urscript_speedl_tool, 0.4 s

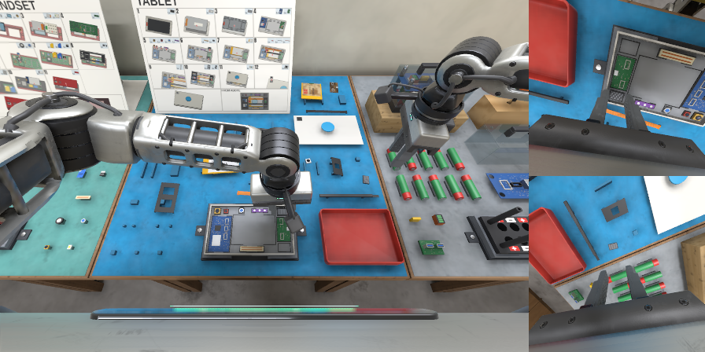R 290 408 310, 0 100 0, 19 0 98, 32. L 41 484 213, 10 100 0, -100 10 0, 28. Base. Head 0 58. Camera 519, 0 85 53, 100 0 0

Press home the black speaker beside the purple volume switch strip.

speedl(in_tool([0.000, 0.000, 0.000, 0.00, 0.00, 0.00]), a=5) # right
rq_move(181) # right
speedl(in_tool([0.000, 0.000, 0.000, 0.00, 0.00, 0.00]), a=5) # left
rq_move(255) # left
set_base([0.000, 0.000, 0.000])
set_head([0.00, 0.00])
